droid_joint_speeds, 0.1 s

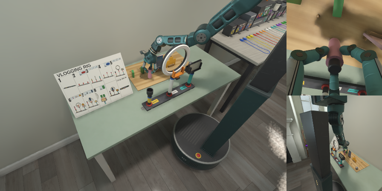R joints -16 27 47 36 -49 118, 526 179 87, 0 0 -100, -50 -87 0, 25, tips 0 -20 152, 18 10 152, -19 11 152. Torso joints 838. Base. Camera -63 873 846, 45 -47 -76, -72 -69 0

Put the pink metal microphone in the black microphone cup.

[0.00, 0.02, -0.05, 0.01, 0.02, -0.02, 0.93, 0.000, 0.020, -0.010, -0.021, -0.020, -0.021, 0.028, -0.015, -0.027, 0.000, 0.000, 0.000, 0.00]
